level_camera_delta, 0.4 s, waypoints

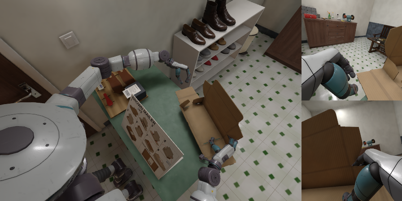R 364 902 245, 14 53 84, 90 -42 11, 69, tips 24 14 150, 30 103 154, 6 104 154. L 195 895 690, 21 76 -61, -96 5 -27, 20, tips 22 -37 153, 30 -77 155, 6 -78 155. Base. Camera 1735, -6 86 51, 100 7 0

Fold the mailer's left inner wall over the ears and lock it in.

R501513501497500494511t472490496i502498500m500500500 L502504500501500500488t500494499i500505499m500503500 B500500500
